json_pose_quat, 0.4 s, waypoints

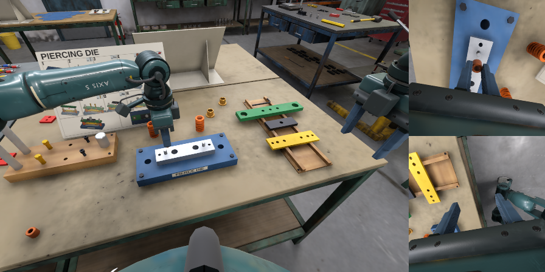R 388 -331 213, -1 0 -100, -96 -27 1, 68. L 495 109 110, 0 0 -100, 96 27 0, 18. Base. Head 0 43. Camera 112 0 482, 73 0 -68, 0 -100 0
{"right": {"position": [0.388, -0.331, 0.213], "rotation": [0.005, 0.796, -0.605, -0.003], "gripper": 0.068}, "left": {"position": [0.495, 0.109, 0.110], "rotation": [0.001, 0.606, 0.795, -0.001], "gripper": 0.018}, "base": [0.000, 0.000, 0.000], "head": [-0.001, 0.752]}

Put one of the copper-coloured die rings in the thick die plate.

{"right": {"rotation": [0.004, 0.796, -0.605, -0.003]}, "left": {"position": [0.519, 0.031, 0.091], "rotation": [0.006, 0.607, 0.795, 0.000], "gripper": 0.000}}
